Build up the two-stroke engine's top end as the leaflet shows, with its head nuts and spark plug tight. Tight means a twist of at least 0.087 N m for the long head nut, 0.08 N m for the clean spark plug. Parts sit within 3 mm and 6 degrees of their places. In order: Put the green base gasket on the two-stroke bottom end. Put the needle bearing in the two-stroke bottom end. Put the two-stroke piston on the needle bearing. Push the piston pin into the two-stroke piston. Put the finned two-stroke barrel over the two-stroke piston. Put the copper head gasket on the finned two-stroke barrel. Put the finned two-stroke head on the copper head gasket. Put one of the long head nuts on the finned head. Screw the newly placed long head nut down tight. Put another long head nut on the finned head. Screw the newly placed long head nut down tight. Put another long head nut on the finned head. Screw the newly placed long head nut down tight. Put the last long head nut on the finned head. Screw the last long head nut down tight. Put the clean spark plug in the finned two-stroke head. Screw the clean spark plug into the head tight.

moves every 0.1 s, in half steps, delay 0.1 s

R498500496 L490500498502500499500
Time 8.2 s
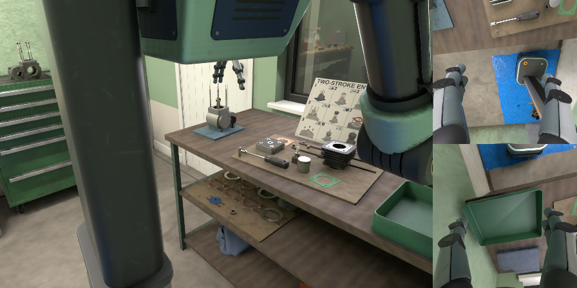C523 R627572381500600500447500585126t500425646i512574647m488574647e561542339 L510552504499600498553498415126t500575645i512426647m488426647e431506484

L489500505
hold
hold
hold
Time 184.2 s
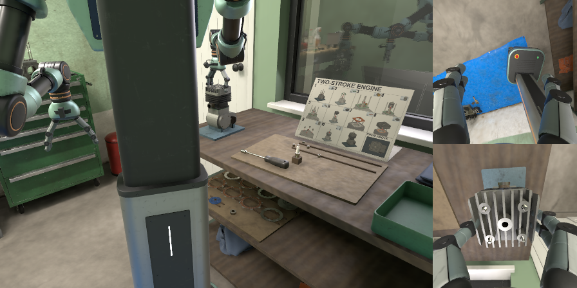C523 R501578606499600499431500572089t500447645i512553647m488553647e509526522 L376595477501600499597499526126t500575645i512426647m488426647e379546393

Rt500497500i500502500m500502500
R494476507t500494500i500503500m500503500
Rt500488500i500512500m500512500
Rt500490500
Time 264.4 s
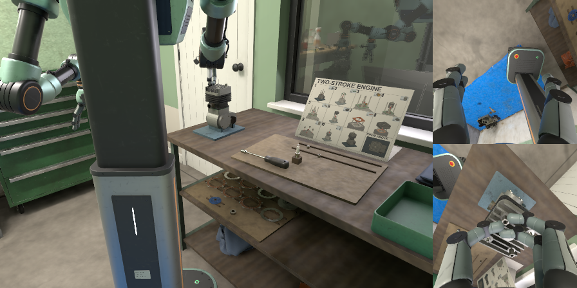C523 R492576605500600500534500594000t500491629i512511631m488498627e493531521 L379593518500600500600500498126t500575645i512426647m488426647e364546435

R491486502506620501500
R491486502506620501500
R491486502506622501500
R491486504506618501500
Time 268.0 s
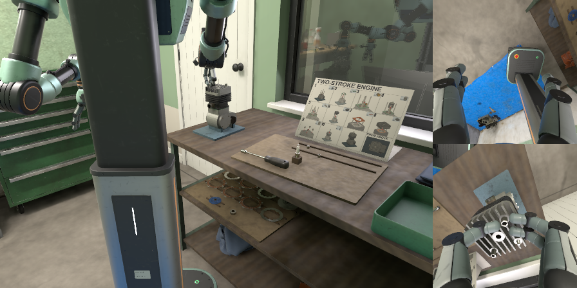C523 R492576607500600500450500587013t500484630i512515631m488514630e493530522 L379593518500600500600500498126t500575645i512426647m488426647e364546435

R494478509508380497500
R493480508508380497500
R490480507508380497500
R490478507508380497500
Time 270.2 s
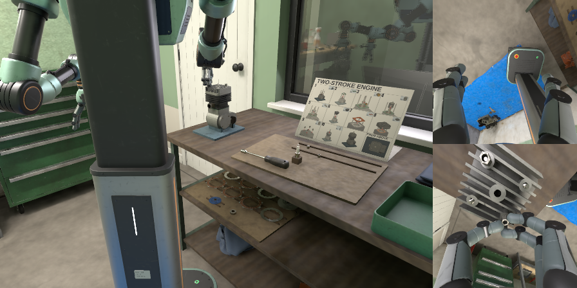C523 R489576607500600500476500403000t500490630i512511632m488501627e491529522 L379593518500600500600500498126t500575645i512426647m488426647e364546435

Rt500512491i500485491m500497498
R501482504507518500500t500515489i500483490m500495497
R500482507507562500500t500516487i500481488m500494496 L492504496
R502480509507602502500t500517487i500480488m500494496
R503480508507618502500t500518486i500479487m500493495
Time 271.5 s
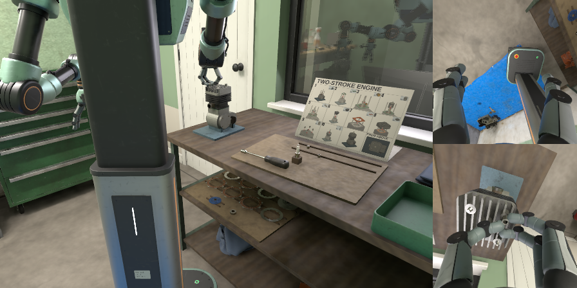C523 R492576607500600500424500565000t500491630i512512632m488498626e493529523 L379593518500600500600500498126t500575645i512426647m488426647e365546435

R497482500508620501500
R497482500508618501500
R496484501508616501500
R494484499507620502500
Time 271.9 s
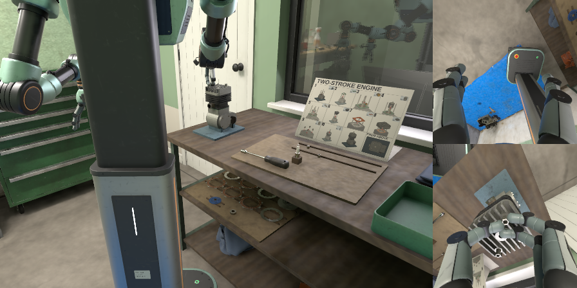C523 R492576606500600500500500600000t500491630i512512632m488498626e493530522 L379593518500600500600500498126t500575645i512426647m488426647e364546435

R493486500506620501500
R493486500506620501500
R492486503506618501500
R492486503506620501500
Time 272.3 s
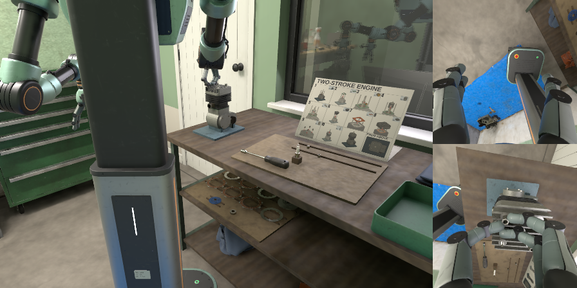C523 R492576605500600500577500564000t500491630i512512632m488498626e493531521 L379593518500600500600500498126t500575645i512426647m488426647e365546435

R491486504507618500500
R492486506507616500500
R493486508507614502500
R493486508507614502500t500518487i500478486m500493495
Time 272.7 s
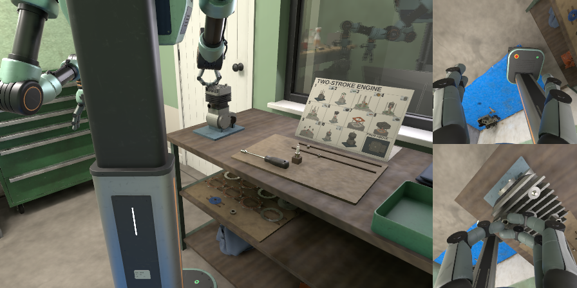C523 R490576604500600500599500484000t500491630i512512632m488498626e492531521 L379593518500600500600500498126t500575645i512426647m488426647e365546435

R496486508506612501500
R497486510506616501500
R497486510506608501500t500514491i500482490m500495497
R499486508507574500500t500505497i500493497m500498499
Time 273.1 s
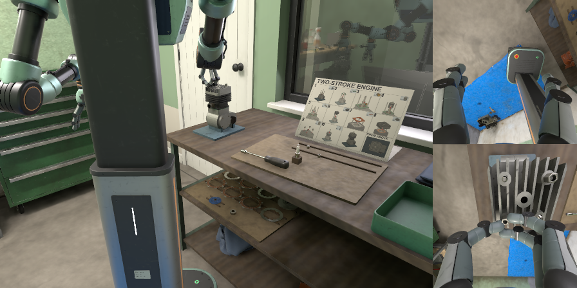C523 R489576605500600500563500423000t500491630i512512632m488498627e491531521 L379593518500600500600500498126t500575645i512426647m488426647e365546435

R501486504507536500500t500499500i500501500m500501500
R501486504t500498500i500502500m500502500
Rt500496500i500504500m500504500
Rt500495500i500505500m500505500
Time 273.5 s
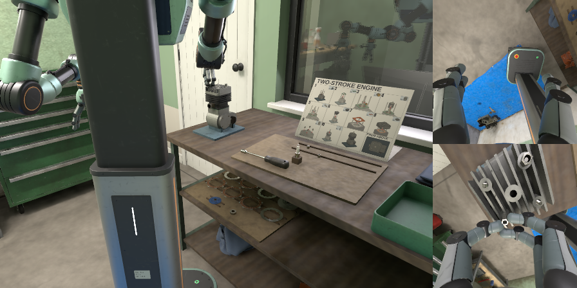C523 R489576606500600500532500405000t500489630i512513632m488499627e491530521 L379593518500600500600500498126t500575645i512426647m488426647e365546435

Rt500494500i500504499m500512502
Rt500497500i500500499m500511503
Rm500509503
R494482502t500501499i500498499m500505502
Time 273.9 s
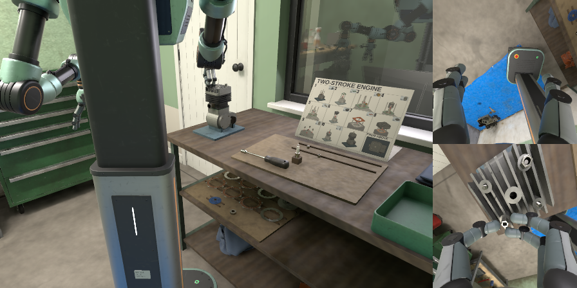C523 R489577606500600500532500405013t500484630i512516632m488510629e491530521 L379593518500600500600500498126t500575645i512426647m488426647e365546435

Rm500503501
hold
hold
R498484501504454499500
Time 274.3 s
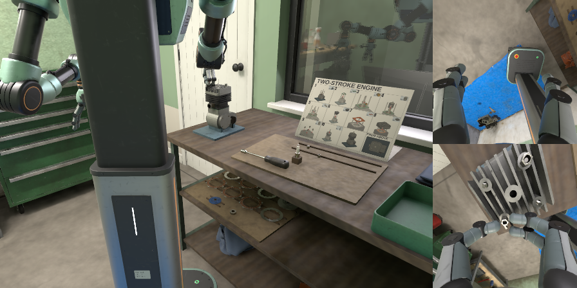C523 R489576606500600500532500405013t500484629i512515631m488514630e491530521 L379593518500600500600500498126t500575645i512426647m488426647e365546435

R500486500506408498500
R502486499506388498500
R503486498506386498500
R502484499506386498500
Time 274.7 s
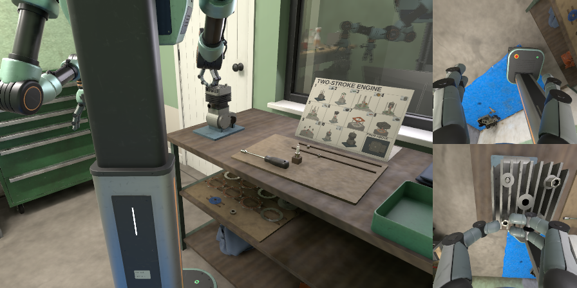C523 R490577605500600500587500450013t500484629i512515631m488514630e491531521 L379593518500600500600500498126t500575645i512426647m488426647e365546435

R503484500506384498500
R504484502506382498500
R505486504504382499500
R504486505506380498500
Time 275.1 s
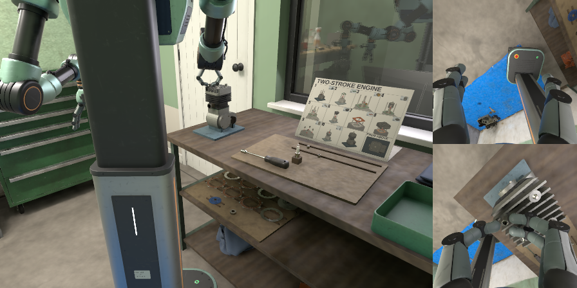C523 R491576605500600500595500532013t500484629i512515631m488514630e492531521 L379593518500600500600500498126t500575645i512426647m488426647e365546435

R502484506506378498500
R500484507506380498500
R499482508506380498500
R499482508508380497500
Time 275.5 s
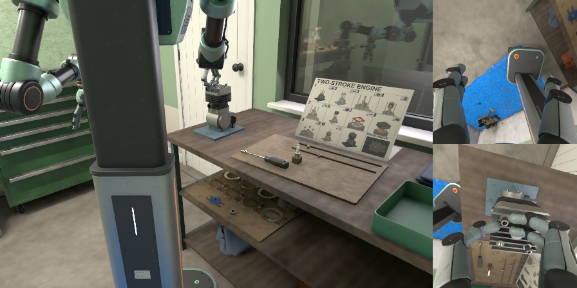C523 R492576606500600500536500593013t500484629i512515631m488514630e493530522 L379593518500600500600500498126t500575645i512426647m488426647e365546435

R498482511508380497500
R496482511506382498500
R496480511507382500500
R496478511509378498500
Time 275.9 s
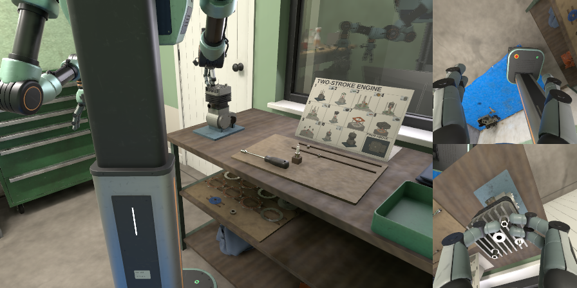C523 R492577607500600500453500588013t500484629i512515631m488514630e493529523 L379593518500600500600500498126t500575645i512426647m488426647e365546435

R493478510509378498500
R492478509508380497500
R492478509508380497500
R492476506509380498500
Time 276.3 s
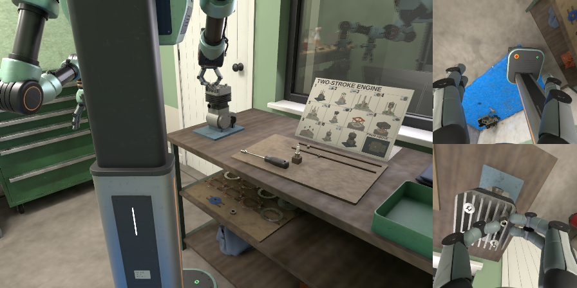C523 R491577608500600500402500520013t500484629i512515631m488514630e492529523 L379593518500600500600500498126t500575645i512426647m488426647e365546435

R492476506509378498500
R492478503509380498500
R492478503509380498500
R493480500508382497500
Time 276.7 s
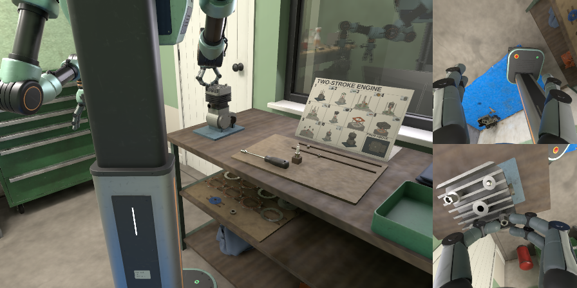C523 R490576607500600500421500438013t500484629i512515631m488514630e492529523 L379593518500600500600500498126t500575645i512426647m488426647e365546435

R493480500508380497500t500502500i500498499m500499500
R496482501509410498500t500505500i500495499m500495500
R497480502507450500500i500495500
R498482504507482500500t500504500i500495500m500495500
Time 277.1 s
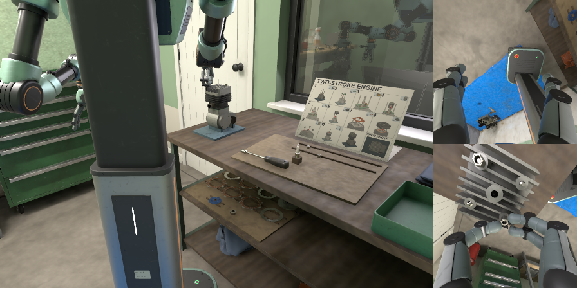C523 R489577607500600500474500403006t500488629i512511630m488511630e491530522 L379593518500600500600500498126t500575645i512426647m488426647e365546435

R498480504t500498500i500500501m500495500
Rt500498500m500495500
Rt500501499i500498499m500500499
Rt500509495i500492496m500495497
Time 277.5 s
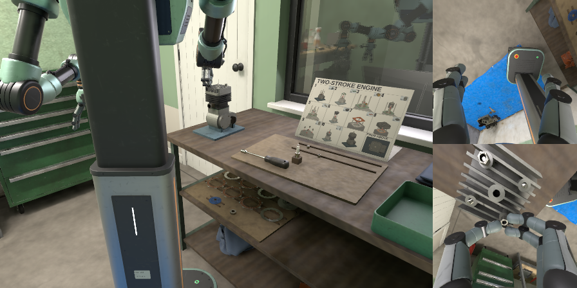C523 R489576607500600500476500403005t500487629i512511631m488506630e491530522 L379593518500600500600500498126t500575645i512426647m488426647e365546435

Rt500514491i500488493m500492494
hold
R501482504t500513492i500486493m500494497
Ri500485492
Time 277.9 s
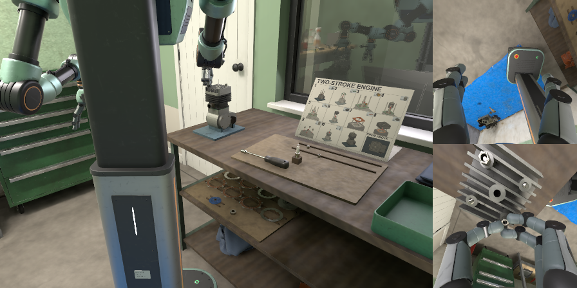C523 R489576607500600500476500403000t500490629i512511631m488500626e491530522 L379593518500600500600500498126t500575645i512426647m488426647e365546435

Rt500514491m500496498
Rt500515489i500483490m500495497
Rt500517488i500481489m500493496
R500484503507514500500t500517487i500480488m500493495
R499482506507556500500t500518487i500479488m500492495
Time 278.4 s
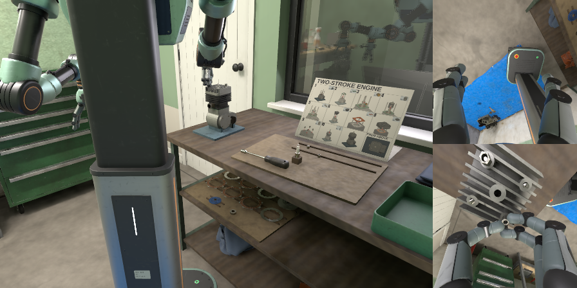C523 R489576607500600500475500403000t500491629i512512632m488499627e491529522 L379593518500600500600500498126t500575645i512426647m488426647e365546435

R500482507507598502500i500479487
R503482508507616502500t500518486
R503482508507618502500
R502482506507618502500
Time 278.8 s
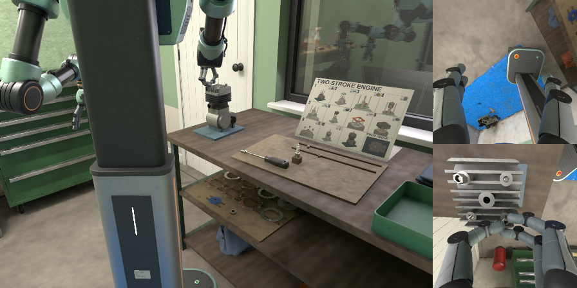C523 R490576608500600500419500442000t500491630i512512632m488498627e492529523 L379593518500600500600500498126t500575645i512426647m488426647e365546435

R502480506507620502500
R502480503507620502500
R502482503508618501500
R500482503508618501500
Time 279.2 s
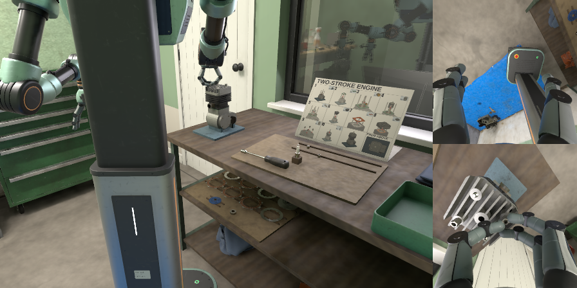C523 R491576608500600500403500525000t500491630i512512632m488498627e493529523 L379593518500600500600500498126t500575645i512426647m488426647e365546435

R500482503508618501500
R498482501508618501500
R498484501508618501500
R496484501508618501500
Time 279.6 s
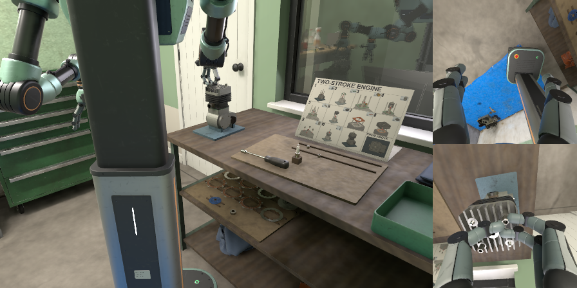C523 R492576607500600500456500590000t500491630i512512632m488498627e493530522 L379593518500600500600500498126t500575645i512426647m488426647e364546435

R496484501507620502500
R494486502507618502500
R494486502507620500500
R492488503507622500500
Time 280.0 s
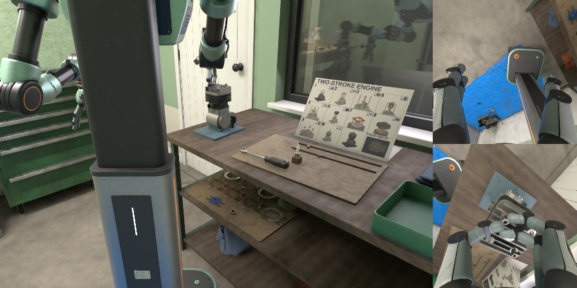C523 R492576605500600500541501591000t500491630i512512632m488498627e493531521 L379593518500600500600500498126t500575645i512426647m488426647e365546435

R492488503507618502500
R492488503507618502500
R494488505506620501500
R492488506506618501500
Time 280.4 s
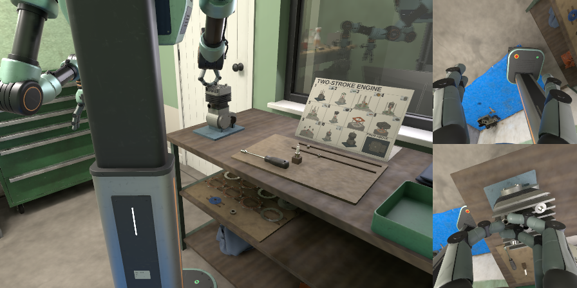C523 R491576604500600500596500528000t500491630i512512632m488498627e492531521 L379593518500600500600500498126t500575645i512426647m488426647e365546435

R495488506506614501500
R495488506506614501500
R496488508506612501500
R496488508506616501500
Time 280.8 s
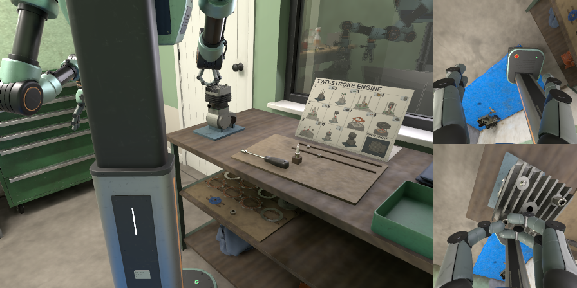C523 R489576605500600500585500448000t500491630i512512632m488498627e491531521 L379593518500600500600500498126t500575645i512426647m488426647e365546435

R497486510506614501500t500514491i500483491m500494496
R499486506506576501500t500505497i500494497m500498498
R501486504507536500500t500499500i500501500m500501500
R500488503507512500500t500498500i500502500m500502500
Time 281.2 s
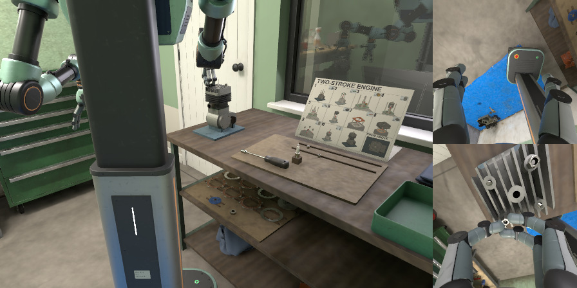C523 R489576606500600500535500406000t500491630i512512632m488498627e491530521 L379593518500600500600500498126t500575645i512426647m488426647e365546435

R500486503t500496500i500504500m500504500
Rt500496500i500505500m500504500
Rt500494500m500512502
Ri500500499m500512502
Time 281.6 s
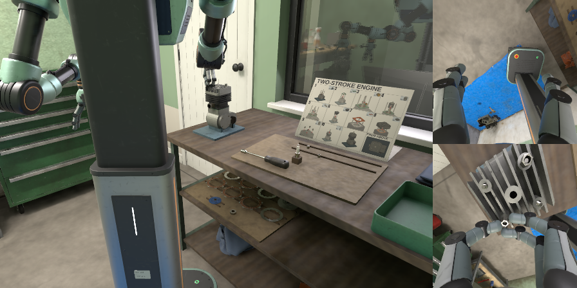C523 R489577606500600500532500405006t500486630i512516632m488502627e491530521 L379593518500600500600500498126t500575645i512426647m488426647e365546435

Rt500499500m500510503
R498484504507492500500i500498499
R498484501507454500500
R499484498506412498500
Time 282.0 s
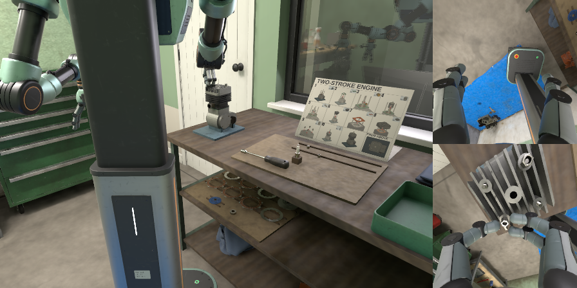C523 R489577606500600500537500407013t500484630i512515631m488513630e491531521 L379593518500600500600500498126t500575645i512426647m488426647e365546435

R500484497506390498500
R502484499506384498500
R503486500506384498500
R504486502504386499500
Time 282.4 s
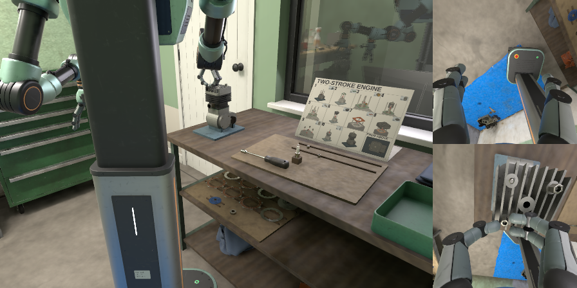C523 R490577605500600501592500461013t500484630i512515631m488514631e491531520 L379593518500600500600500498126t500575645i512426647m488426647e365546435

R504486502504384499500
R502484503506384498500
R501484504508382497500
R502482506506384498500
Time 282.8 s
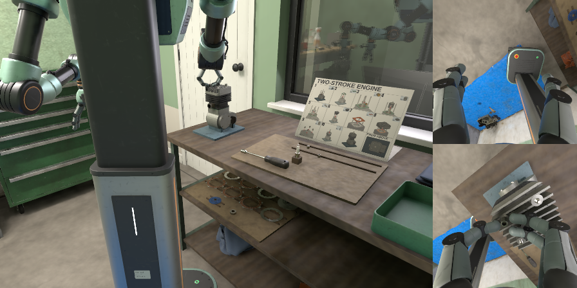C523 R491577605500600500591500542013t500484630i512515631m488514631e492531521 L379593518500600500600500498126t500575645i512426647m488426647e365546435

R500482507506386498500
R502482509506384498500
R500484510506384498500
R498482511509384498500
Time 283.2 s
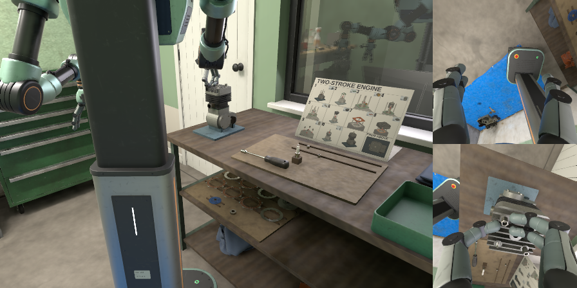C523 R492577606500600500529500596013t500484630i512515631m488514631e493530522 L379593518500600500600500498126t500575645i512426647m488426647e365546435

R497478512509384498500
R496478511509382498500
R496478511508378497500
R494478509508380497500
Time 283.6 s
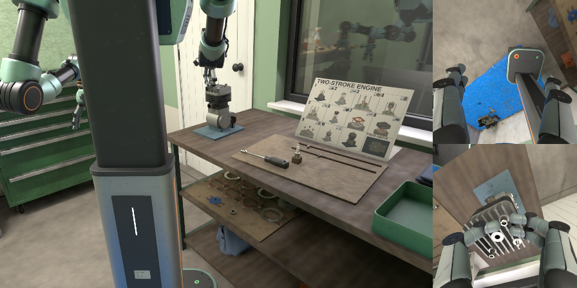C523 R492577607500600500448500585013t500484630i512515631m488514631e493529523 L379593518500600500600500498126t500575645i512426647m488426647e365546435

R492476509508378497500
R492478509509380498500
R490478507509378498500
R492478506508380497500
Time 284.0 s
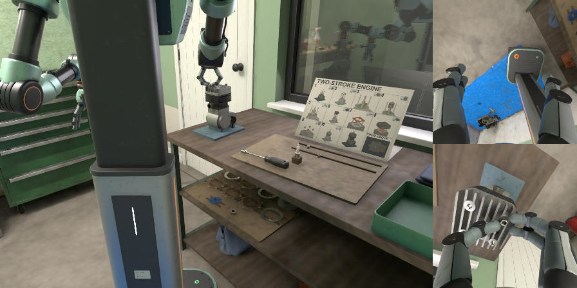C523 R491577608500600500401500514013t500484630i512515631m488514631e492529523 L379593518500600500600500498126t500575645i512426647m488426647e365546435

R491478504508376497500
R492478503509380498500
R493478500509382498500
R494480499508384497500
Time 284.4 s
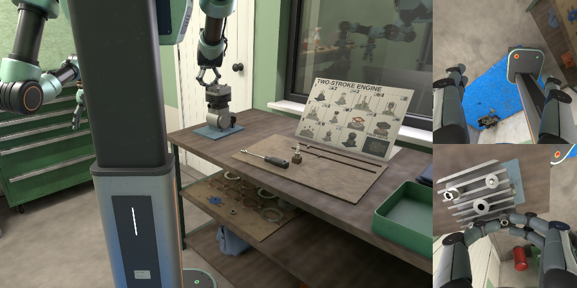C523 R490577607500600500426500432013t500484630i512515631m488514631e491529523 L379593518500600500600500498126t500575645i512426647m488426647e365546435

R496482501506396498500t500506500i500495500m500495500
R497482502507440500500
R498480504507480500500i500495500m500495500
Rt500499500i500499500m500495500
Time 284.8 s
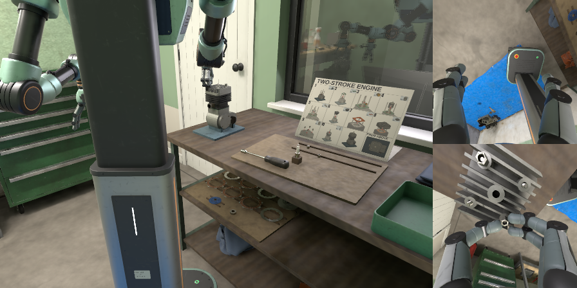C523 R489577607500600500476500403005t500489630i512512631m488510631e491529522 L379593518500600500600500498126t500575645i512426647m488426647e365546435

Rt500499499i500500499m500495500
Rt500504496i500495497m500497498
Rt500512492i500489494m500493495
Rt500517489i500485492m500490492
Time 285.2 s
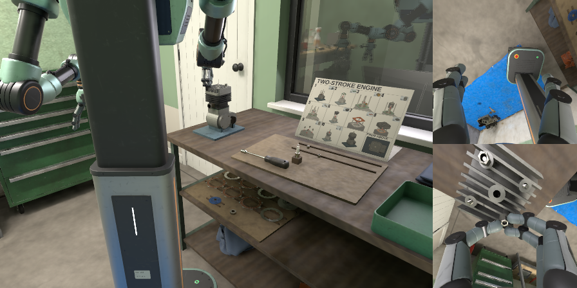C523 R489577607500600500476500403003t500489629i512511631m488505630e491529522 L379593518500600500600500498126t500575645i512426647m488426647e365546435

Rt500515489i500486492m500492494
Rt500516489i500483491m500494497
Rt500517488i500482490
Rt500518487i500481489m500494497
Rt500518486m500494496
R497480502507514500500t500519486i500479488m500493496
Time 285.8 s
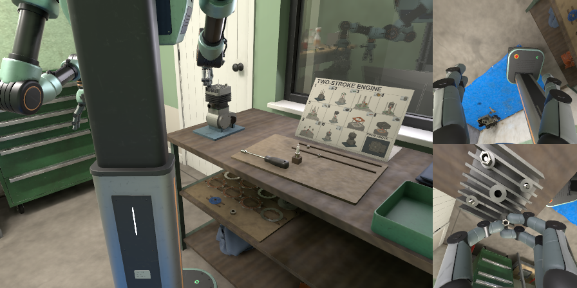C523 R489577607500600500476500403000t500491630i512512632m488499626e491529522 L379593518500600500600500498126t500575645i512426647m488426647e365546435

R499480506508556501500
R500480507508598501500
R500480507507616502500i500478487m500492495
R502478506507620502500
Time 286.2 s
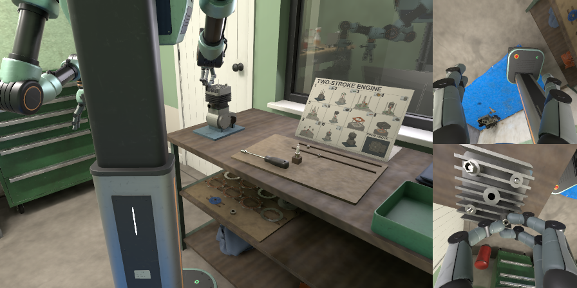C523 R490577608500600500434500425000t500491630i512512632m488498627e492529523 L379593518500600500600500498126t500575645i512426647m488426647e365546435

R502478506507620502500
R502478506508622501500
R501478504508622501500
R500478503510618503500
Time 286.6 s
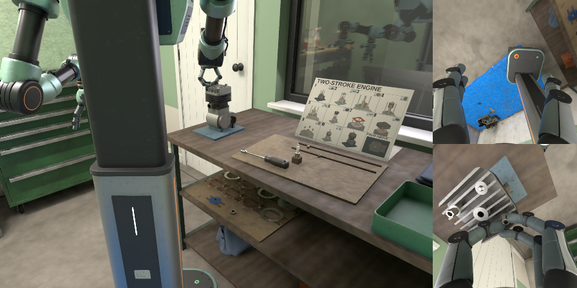C523 R491577608500600500400500492000t500491630i512512632m488498627e492528523 L379593518500600500600500498126t500575645i512426647m488426647e364546435

R500480503508618504500
R498480501507620502500
R498480501507618502500
R496482501508620501500
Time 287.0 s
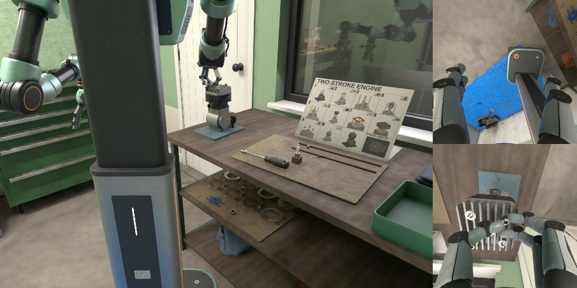C523 R492577607500600500429500570000t500491630i512512632m488498627e493529523 L379593518500600500600500498126t500575645i512426647m488426647e364546435

R496482501508620501500
R496482501508618501500
R494484502508620501500
R494484502508620501500
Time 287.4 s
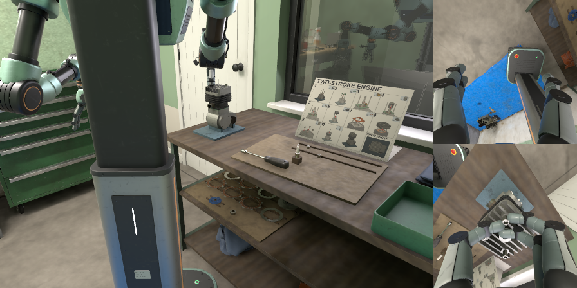C523 R492577606500600500518500598000t500491630i512512632m488497627e493531521 L379593518500600500600500498126t500575645i512426647m488426647e365546435

R492486503507618502500
R492486503506610501500
R494486505506588501500
R495486506507568500500
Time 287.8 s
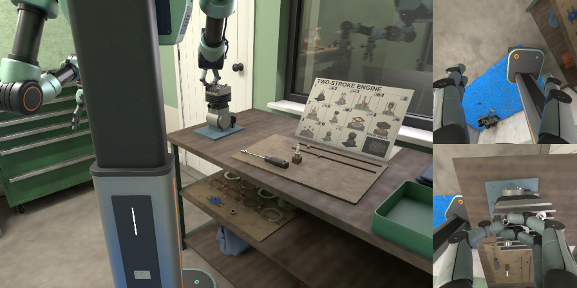C523 R491577605500600499584500554000t500491630i512512632m488497627e492531521 L379593518500600500600500498126t500575645i512426647m488426647e365546435

R498484507507560500500t500518486i500478487
R499486506506482501500 L494504499
R501486504t500519486
hold
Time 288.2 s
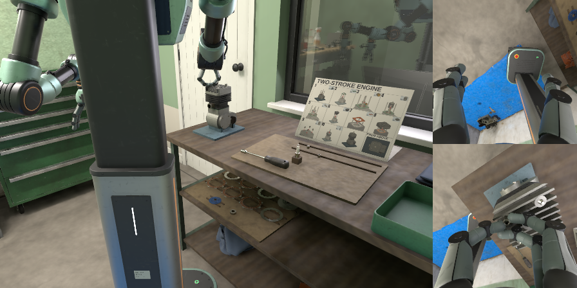C523 R491577604499600499590501544000t500493629i512512632m488495625e492531521 L379593518500600500600500498126t500575645i512426647m488426647e366546435

hold
hold
R500486507506516498500
R502486509508530497500
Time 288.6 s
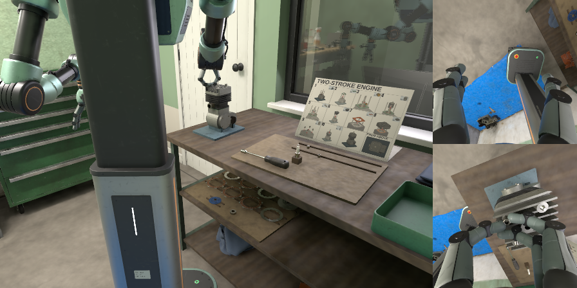C523 R491577604499600499591501542000t500492629i512512632m488495625e492531521 L379593518500600500600500498126t500575645i512426647m488426647e365546435

R502486509508524497500
hold
hold
R503488508506520498500
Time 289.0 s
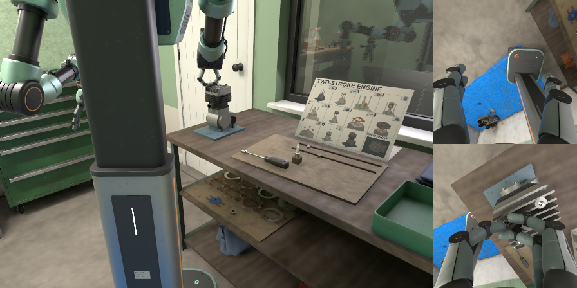C523 R491577604500600499595500532000t500492630i512512633m488496624e492531521 L379593518500600500600500498126t500575645i512426647m488426647e366546435

R503488508506534498500m500495498
R503488508507526500500
Rt500520484
Rt500519485
